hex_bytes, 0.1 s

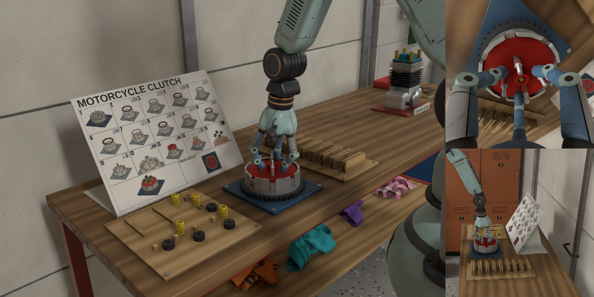R 103 415 939, -10 99 8, -68 -13 72, 47, tips 0 -30 146, 27 15 147, -30 16 146. Base. Camera 1334, -2 37 93, 100 6 0

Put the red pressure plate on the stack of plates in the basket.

800800800800800800A83800800800800800800800800800800800800
